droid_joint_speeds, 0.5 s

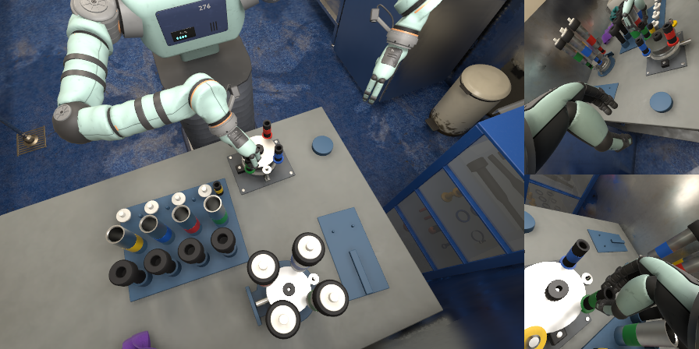R joints 90 41 -62 106 82 -92 87, 540 11 930, 1 2 -100, 91 42 2, 14, tips 13 24 104, 21 51 105, 5 51 106. L joints 70 103 -49 104 139 -69 -7, 502 358 1002, 0 0 -100, -71 71 0, 43, tips 13 -11 104, 20 -67 105, 5 -67 105. Torso joints 169. Base. Camera 878 -62 1578, -40 13 -91, 35 94 -2

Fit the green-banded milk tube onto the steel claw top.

[0.06, 0.01, 0.02, 0.00, 0.08, -0.04, 0.01, 0.72, 0.000, -0.024, 0.004, 0.002, 0.017, 0.003, 0.000, 0.017, 0.003, 0.00, 0.00, 0.00, 0.00, 0.00, 0.00, 0.00, 0.46, 0.000, 0.000, 0.000, 0.000, 0.000, 0.000, 0.000, 0.000, 0.000, 0.000, 0.000, 0.000, 0.000]
